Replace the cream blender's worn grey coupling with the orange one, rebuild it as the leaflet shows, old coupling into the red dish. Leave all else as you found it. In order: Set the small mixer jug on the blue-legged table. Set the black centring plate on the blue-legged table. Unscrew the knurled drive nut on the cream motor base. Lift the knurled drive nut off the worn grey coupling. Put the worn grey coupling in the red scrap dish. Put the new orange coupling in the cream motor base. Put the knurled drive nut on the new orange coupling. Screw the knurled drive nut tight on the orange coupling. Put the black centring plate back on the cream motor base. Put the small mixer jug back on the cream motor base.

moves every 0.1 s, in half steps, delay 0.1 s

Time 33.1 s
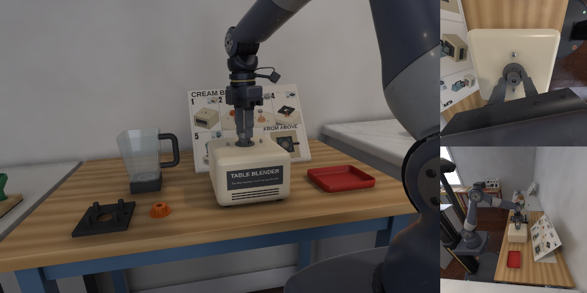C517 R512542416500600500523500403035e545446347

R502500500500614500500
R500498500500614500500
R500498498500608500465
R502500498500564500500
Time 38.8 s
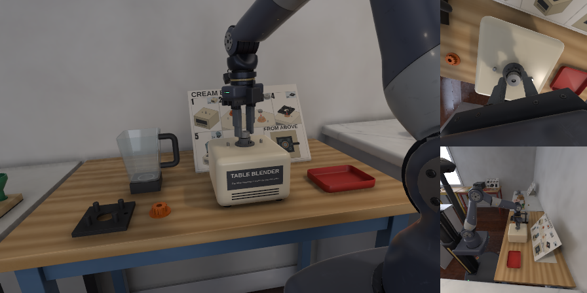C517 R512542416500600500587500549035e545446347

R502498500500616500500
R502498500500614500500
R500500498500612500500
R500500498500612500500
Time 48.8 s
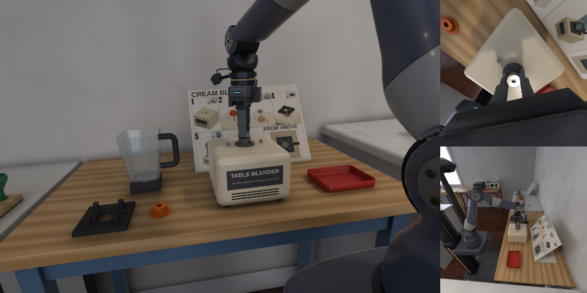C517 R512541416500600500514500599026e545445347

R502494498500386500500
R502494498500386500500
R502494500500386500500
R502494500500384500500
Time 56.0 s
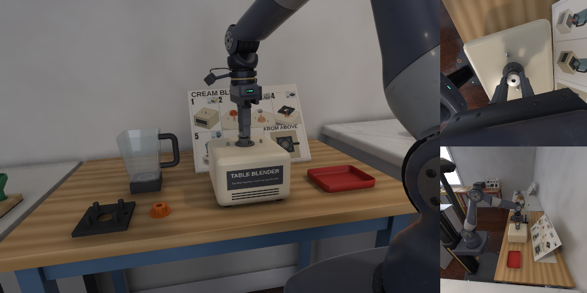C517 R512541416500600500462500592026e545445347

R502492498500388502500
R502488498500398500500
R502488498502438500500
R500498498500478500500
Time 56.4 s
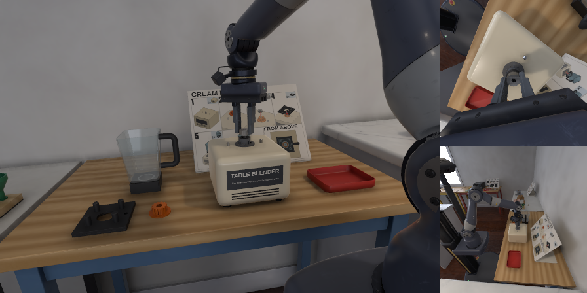C517 R512539416500600500408500539026e546445347

R500500498
hold
R502496498
R502486498
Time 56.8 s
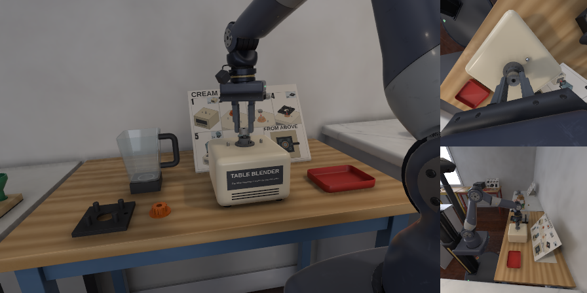C517 R512539416500600500406501535026e546445347

R500478496
R491480485
R480490472
R465508453
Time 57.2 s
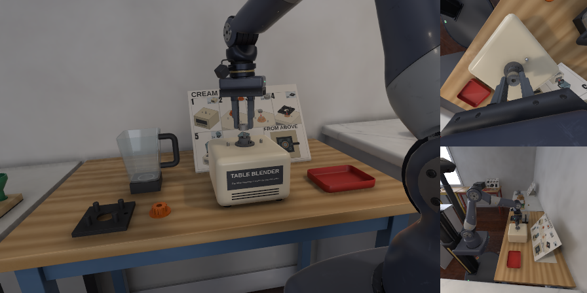C517 R510536414500600500406501535026e546444344

R456526443
R464540451
R478544468
R491536483500500502500
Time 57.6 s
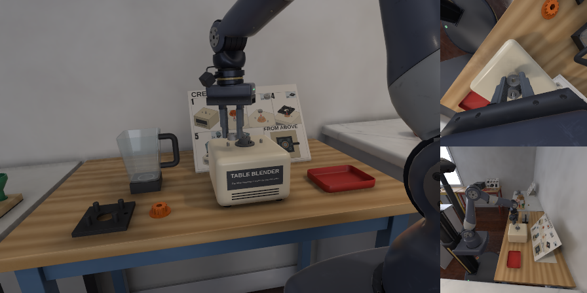C517 R502543404501600500406501535026e543444341

R498524494500500502516
R502512498
R502502500
hold
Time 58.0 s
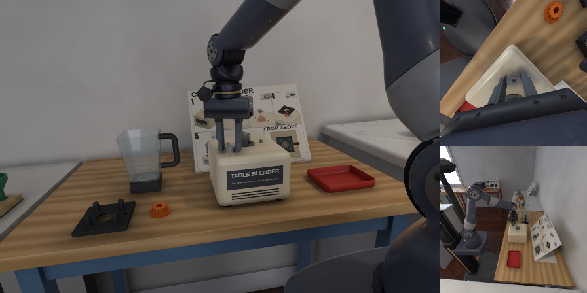C517 R501547403500600500406500535038e542444342

hold
hold
R502486500
R504474500500498500510
R511464511500492500500
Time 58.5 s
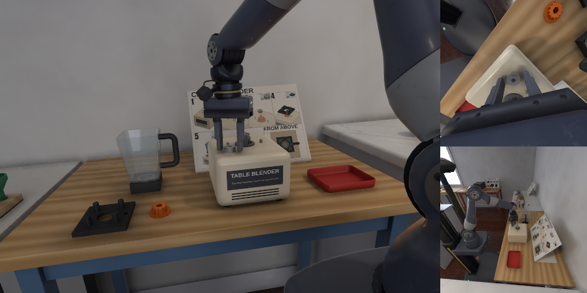C517 R501545403500600500406500535042e543444341

R520458524500484500500
R535464541500480500500
R546478554500480500500
R542492549500482500500
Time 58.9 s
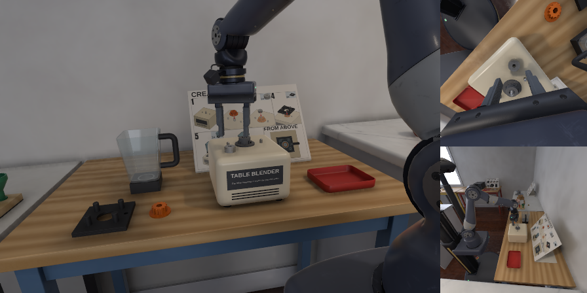C517 R505538408500600500403500526052e545443342

R530504532500486500500
R517522517502488500500
R506538504502490500500
R502538498
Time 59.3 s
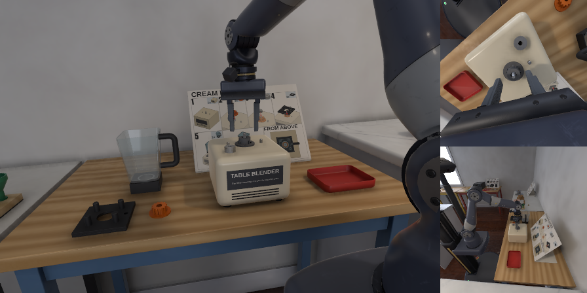C517 R512541417500600500401500513052e545446348

R500528498500498500500
R502514498
hold
hold
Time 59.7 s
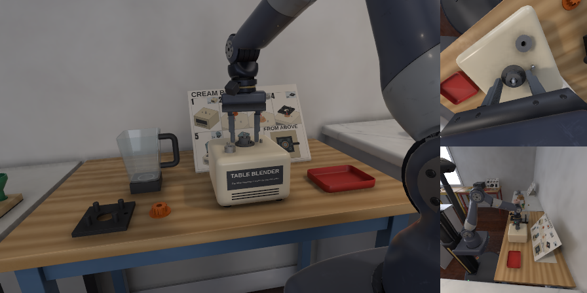C517 R512546416500600500401500511052e545447349

R500498498500500500460
R500498498500500500460
R502500498500500500460
R502500498500500500463
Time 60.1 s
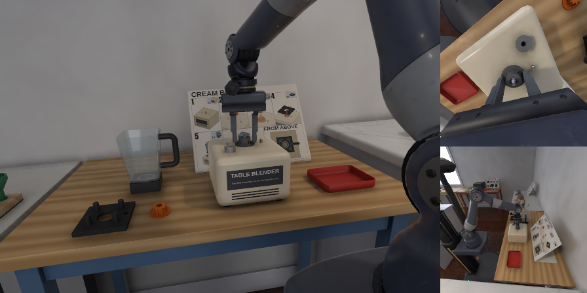C517 R512546416500600500401500511036e545447349

R502498500
R502486500
R502472498
R502456498
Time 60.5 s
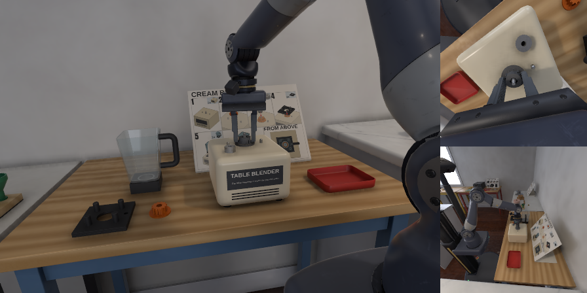C517 R512544416500600500401500511036e545446348

R502446498500502500500
R506448498500504500500
R514460499500506500500
R538480501500506500500
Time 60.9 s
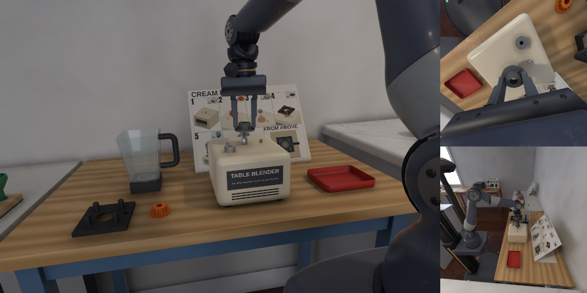C517 R512535416500600500401500513036e547444345

R564498503500508500500
R586510504500510500500
R598518503500512500500
R602530504500512500500
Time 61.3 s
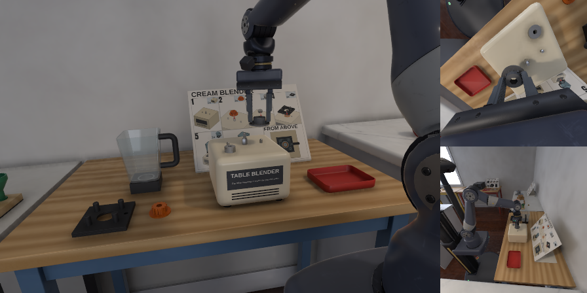C517 R525533417500600500402500519036e552443343

R600540503502512498500
R594550503502512498500
R590556503500512498500
R586562504500512500500
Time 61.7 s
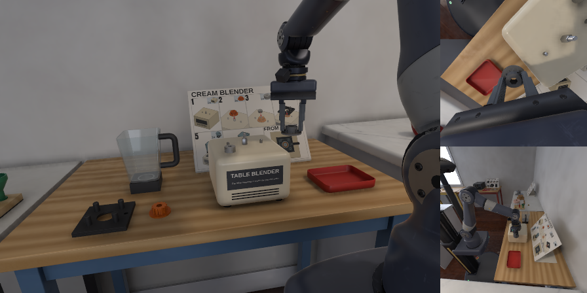C517 R549544419500600500404500529036e560443346

R584566504500512500500
R582568502500512498500
R582568502500512498500
R576562504502512500500
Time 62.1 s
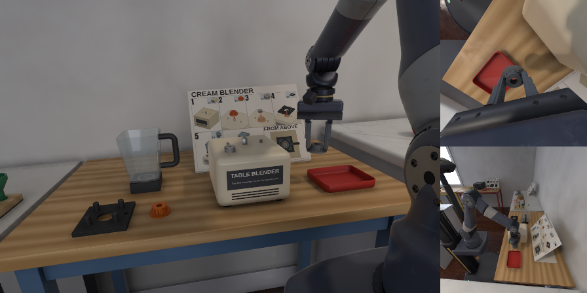C517 R567559420500600500407500538036e566448355

R568554503502512500500
R546538501500508498500
R528524500
R512508499
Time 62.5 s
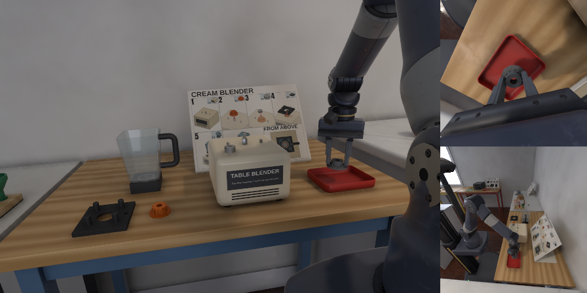C517 R580569421500600500410500544036e572452361

hold
R500498500
hold
R500500500
R500510498
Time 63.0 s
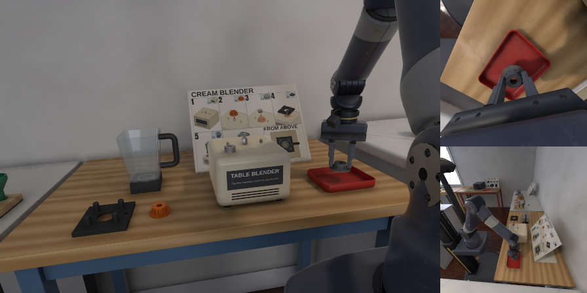C517 R581570421500600500410500544036e572452361

R500520498
R500528498
R500532498
R500528500
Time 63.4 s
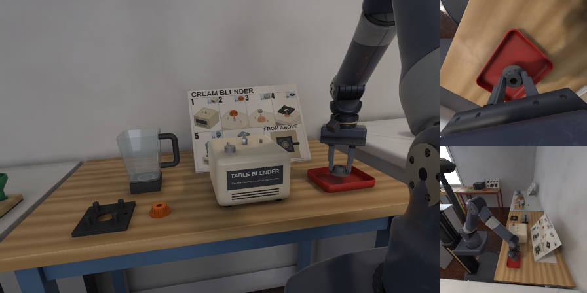C517 R581575421500600500410500544036e572455365

R500522498500500500516
R500512498
hold
hold
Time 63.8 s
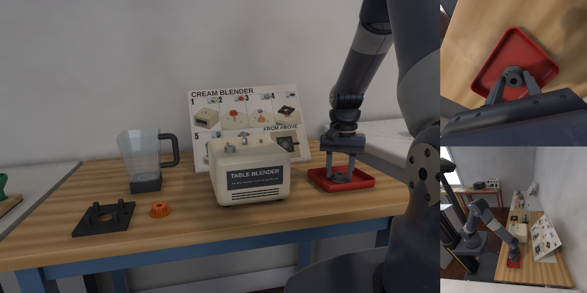C517 R581579421500600500410500544052e573456367

hold
R500498500
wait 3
R500486498
R498472498
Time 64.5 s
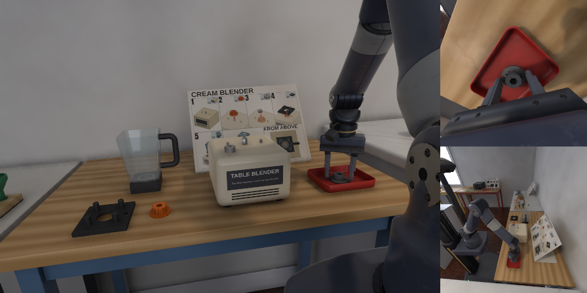C517 R581579421500600500410500544052e573456366

R490448495
R480432495502500500503
R457426489
R433428483500498500500
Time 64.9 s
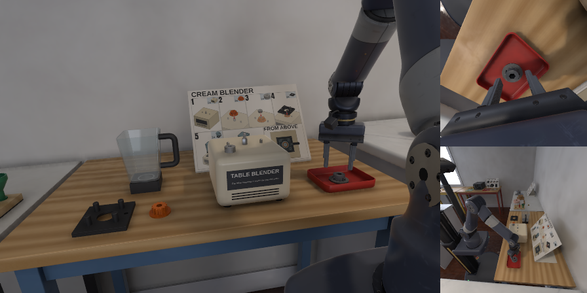C517 R578567421500600501410500544055e569449357

R423432480
R421434480498498502500
R421434480498498502500
R419434482500498500500
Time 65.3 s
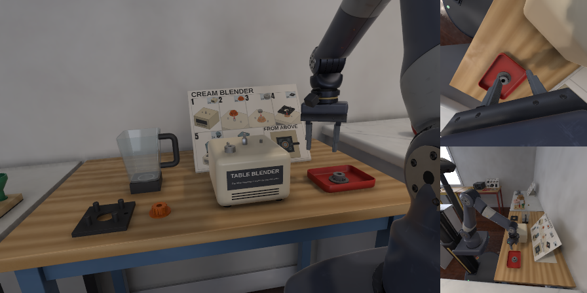C517 R561552416500600500410500543055e562443346

R415438482500498500500
R415446480500498502500
R413454479500498502500
R409462479
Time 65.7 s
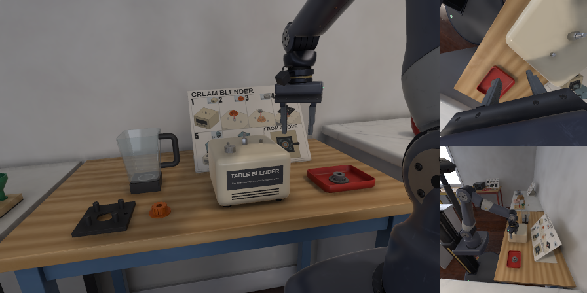C517 R542539412500600501409500542055e557440337

R403474479500498500500
R399486476498496502500
R401496477
R399504476500498502500
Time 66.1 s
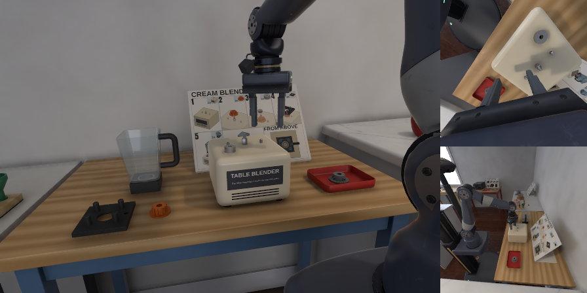C517 R520534406500600500408500540055e551440336

R399510478
R401516479500498500500
R399520478
R403522477500498502500
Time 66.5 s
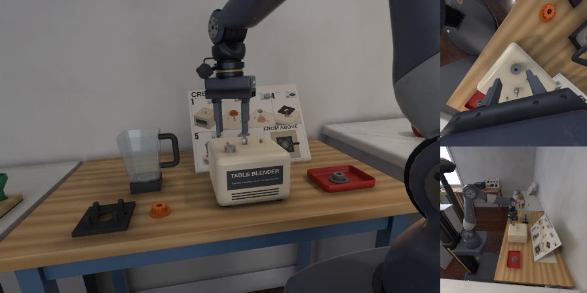C517 R497537401501600500408501539055e541443339

R405530477
R409540479500498502500
R421556482
R433572485500498502500
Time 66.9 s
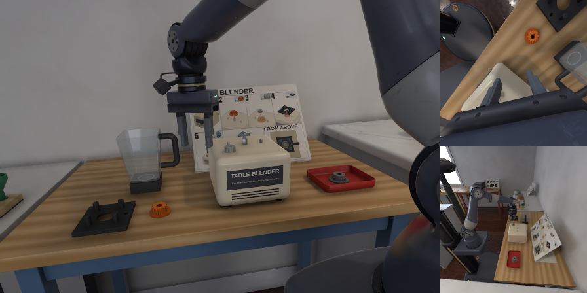C517 R479543396501600500407500538055e532447342

R439580485
R439582485500498500500
R445576488500498500500
R453564490500498502500
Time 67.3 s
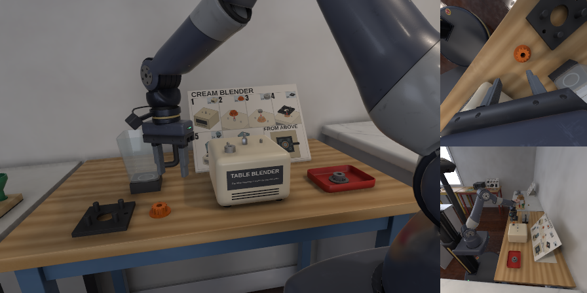C517 R462563392501600500407501536055e516459348

R469544492
R482526495
R494510496
R498500498
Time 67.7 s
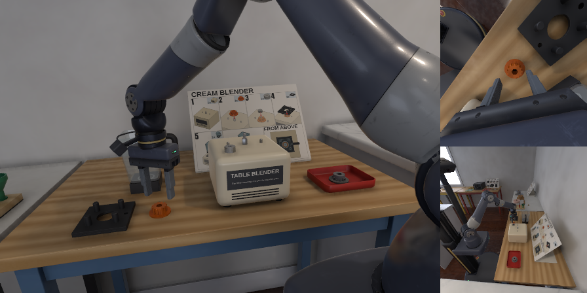C517 R456572391500600500407501536055e511463349

hold
hold
R502506498
R500516498
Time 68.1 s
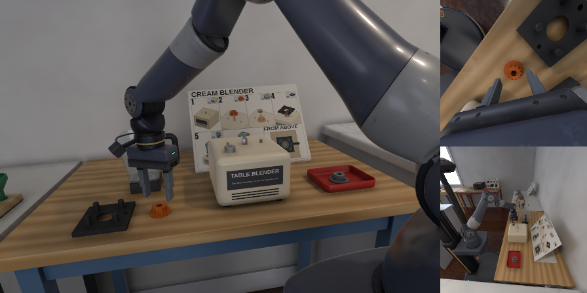C517 R456572391500600500407500536055e511463349

R500528498
R500534498
R500530500
R502522500
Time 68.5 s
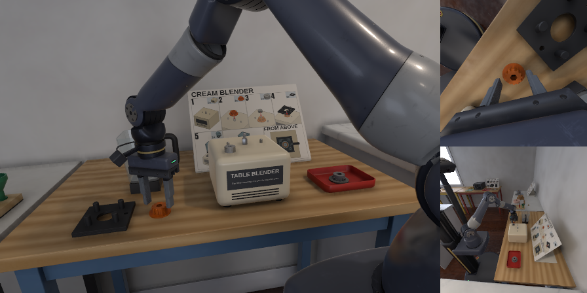C517 R455578390500600500407500536055e508467351

R502508500
hold
R502498498
R502498498500498500460
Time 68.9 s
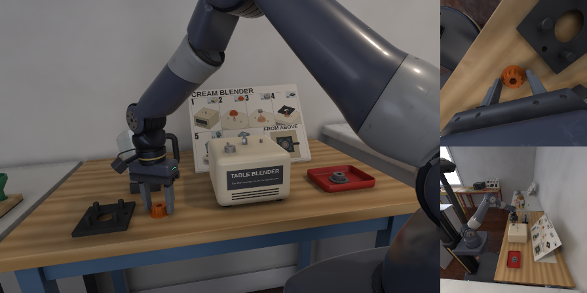C517 R455581391500600500407500536055e508467352

R502498498500498500460
R502498498502500500460
R502498500502500500460
R502498500500500500463
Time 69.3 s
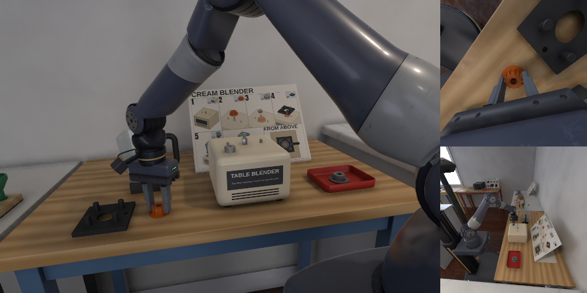C517 R455581390500600500406500535036e508467351

hold
R502492498
R502482498
R508464501500498500500
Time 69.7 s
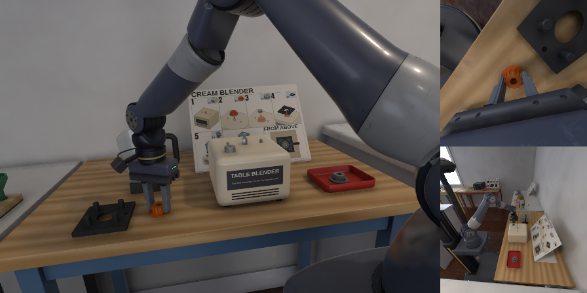C517 R455579391500600500406500535036e509466351

R518442505500496500500
R531428510500494500500
R547422518500492500500
R558420524500492500500
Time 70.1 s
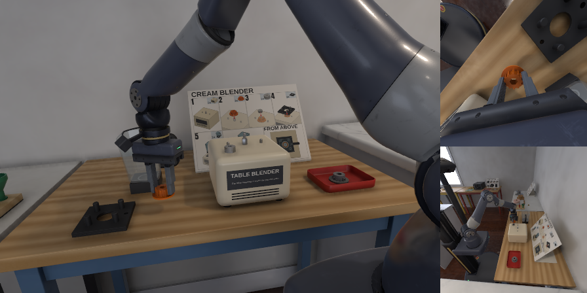C517 R460567393500600500405500531036e514461349

R560422525500492500500
R560422523500492500500
R558422522500492500500
R558432522500492498500
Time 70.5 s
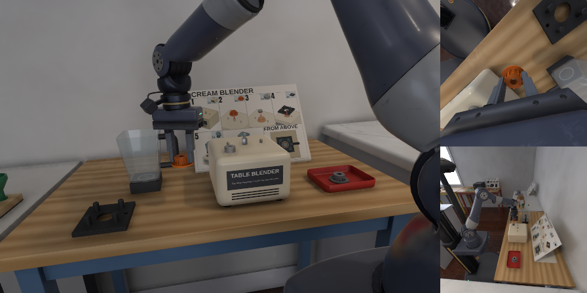C517 R474547399499600500403499525036e529450345

R556446522500492498500
R562456527498494500500
R576462532500494500500
R587466537500492500500
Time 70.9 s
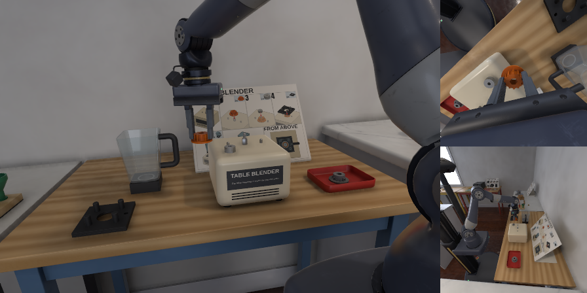C517 R486538405500600500402500520036e535447344

R589472537500490500500
R586482535500492500500
R580490532500494498500
R560500525500494498500
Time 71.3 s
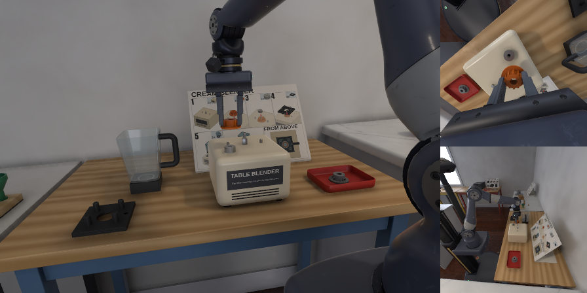C517 R507533414500600499401500513036e545444344

R539510515
R520512505502498500500
hold
hold
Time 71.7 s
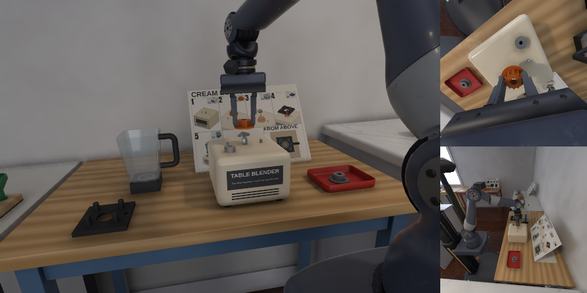C517 R512534417500600500401500511036e547444345

hold
R500508498
R500518498
R502526500
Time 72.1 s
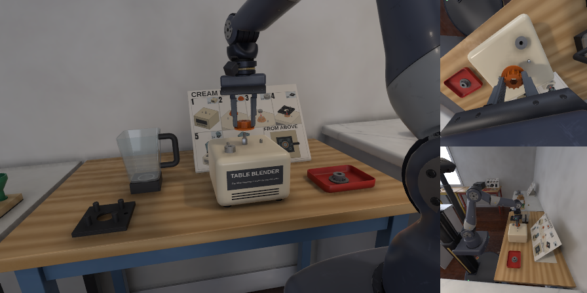C517 R512537416500600500401500511036e546445346

R502530500
R502532498
R500532498
R500526498
